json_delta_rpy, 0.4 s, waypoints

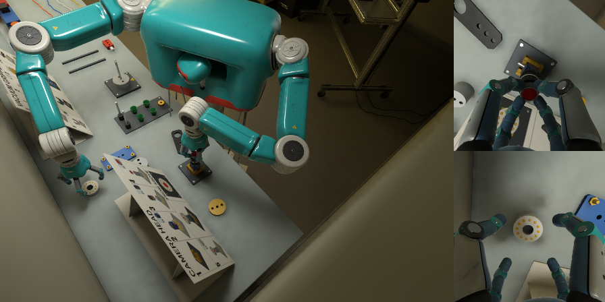R 522 -249 69, 0 0 -100, -52 85 -1, 84, tips 0 -49 123, 49 0 123, 0 48 123, -48 0 123. L 317 61 116, 0 -1 -100, -70 72 0, 20, tips 0 17 122, 17 0 122, 0 -17 122, -17 0 122. Base. Camera 797 275 920, -55 -12 -83, -32 94 8

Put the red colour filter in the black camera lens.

{"right": {"position": {"x": 0.5, "y": 0.3, "z": 0.9}, "rotation": {"roll": 0.0, "pitch": -0.9, "yaw": 0.0}, "grip": 0.64, "thumb": {"thumb_x": 0.0, "thumb_y": 2.0, "thumb_z": 0.0}, "index": {"index_x": -2.0, "index_y": 0.0, "index_z": 0.0}, "middle": {"middle_x": 0.0, "middle_y": -2.0, "middle_z": 0.0}, "ring": {"ring_x": 2.0, "ring_y": 0.0, "ring_z": 0.0}}, "left": {"position": {"x": 0.0, "y": 0.0, "z": -2.0}, "grip": 0.05, "thumb": {"thumb_x": 0.0, "thumb_y": -7.5, "thumb_z": -3.5}, "index": {"index_x": -10.0, "index_y": 1.0, "index_z": -4.0}, "middle": {"middle_x": 0.0, "middle_y": 11.0, "middle_z": -4.0}, "ring": {"ring_x": 11.0, "ring_y": 1.0, "ring_z": -5.0}}, "base": {"forward": -0.1, "left": 0.0, "turn_left": 0.0}}
